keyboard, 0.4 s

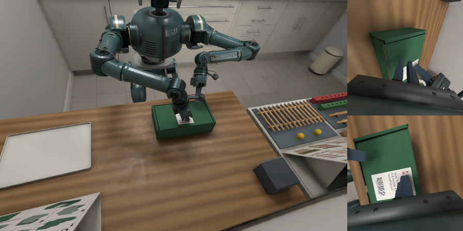R 126 615 490, 35 93 8, 24 -1 -97, 0. L 181 601 594, -3 71 -71, -4 -71 -71, 10. Base. Camera 712, 8 77 63, 99 -10 0

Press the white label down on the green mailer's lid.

L> d3 f17 s1
